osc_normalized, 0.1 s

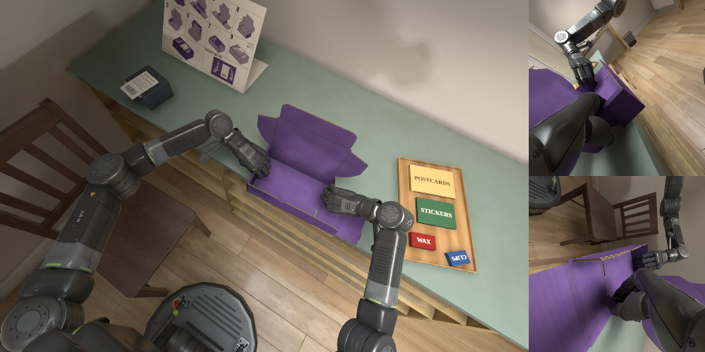R 682 -136 833, 51 28 -81, -50 87 -2, 0, tips 14 42 124, 18 54 125, 5 54 125, -12 53 121, -28 52 109. L 623 122 820, 10 -14 -98, 6 99 -13, 3, tips 15 -44 122, 19 -63 125, 4 -61 124, -13 -60 121, -28 -61 109. Base. Camera 319 -62 1602, 37 18 -91, 54 -84 5

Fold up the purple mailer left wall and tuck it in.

[-0.004, -0.001, -0.008, 0.000, 0.000, 0.000, 1.00, 0.000, 0.000, 0.000, 0.000, 0.000, 0.000, 0.000, 0.000, 0.000, 0.000, 0.000, 0.000, 0.000, 0.000, 0.000, 0.000, 0.000, 0.000, 0.000, 0.000, 0.000, 1.00, 0.000, 0.000, 0.000, 0.000, 0.000, 0.000, 0.000, 0.000, 0.000, 0.000, 0.000, 0.000, 0.000, 0.000, 0.000, 0.000, 0.000, 0.000]
